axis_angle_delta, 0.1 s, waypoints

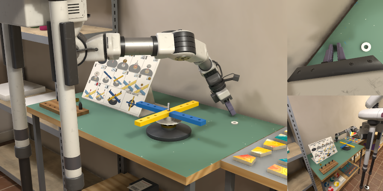R 931 -150 19, 39 -31 -87, -63 -78 0, 13. Base. Camera -483 -1117 603, 65 70 -29, 73 -68 -2

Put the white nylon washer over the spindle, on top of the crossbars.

position: -0.6 -0.5 1.7; rotation: -0.77 -0.05 -0.64 0.5; gripper: 4.6
base: -0.1 0.0 0.0
